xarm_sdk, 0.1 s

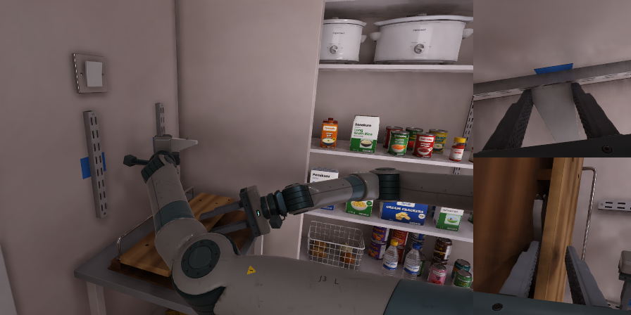R 759 222 844, 65 68 -35, 31 18 93, 40. L 1015 214 1016, 87 -49 1, -1 0 100, 58. Base. Camera 184 609 1238, 73 -62 -27, -64 -77 3
right.set_servo_cartesian([758.7, 222.4, 843.9, 110.7, -5.4, 134.2])
right.set_gripper_position(263)
left.set_servo_cartesian([1015.2, 213.7, 1016.3, 89.5, -0.3, 60.5])
left.set_gripper_position(385)
base.move(0.0, 0.0, 0.0)

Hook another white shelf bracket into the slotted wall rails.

right.set_servo_cartesian([764.6, 227.9, 841.5, 110.3, -5.1, 134.2])
right.set_gripper_position(0)
left.set_servo_cartesian([1015.9, 213.6, 1016.3, 89.5, -0.2, 60.4])
left.set_gripper_position(598)
base.move(0.0, 0.2, 0.0)
